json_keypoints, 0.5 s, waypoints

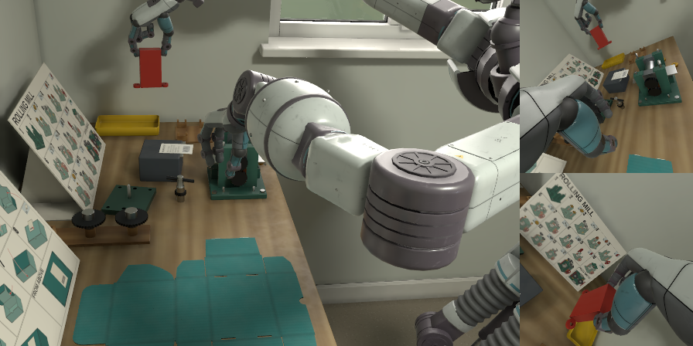R 967 -361 309, 11 -24 -97, 92 40 0, 34, tips 22 21 153, 22 94 155, 8 56 78. L 680 81 203, 9 -10 -99, -70 70 -14, 36, tips 21 -30 154, 33 -86 154, 9 -86 155. Base. Camera 503 1159 758, 8 -88 -47, -99 -11 5
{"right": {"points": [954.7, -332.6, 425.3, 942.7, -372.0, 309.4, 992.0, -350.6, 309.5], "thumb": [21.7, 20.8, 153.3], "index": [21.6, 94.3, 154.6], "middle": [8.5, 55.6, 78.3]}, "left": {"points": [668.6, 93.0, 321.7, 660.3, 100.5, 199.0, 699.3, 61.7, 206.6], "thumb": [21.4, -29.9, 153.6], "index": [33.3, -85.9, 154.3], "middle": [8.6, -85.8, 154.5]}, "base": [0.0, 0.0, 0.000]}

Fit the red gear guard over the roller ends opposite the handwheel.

{"right": {"points": [847.2, -244.6, 428.7, 839.6, -279.9, 312.7, 875.5, -266.8, 312.6], "thumb": [24.7, 54.3, 145.2], "index": [26.6, 60.6, 145.7], "middle": [8.5, 55.6, 78.2]}, "left": {"points": [667.9, 93.5, 320.7, 659.5, 101.1, 198.1, 698.5, 62.3, 205.6], "thumb": [20.7, -29.4, 152.8], "middle": [8.5, -85.7, 154.6]}, "base": [0.0, 0.1, 0.000]}
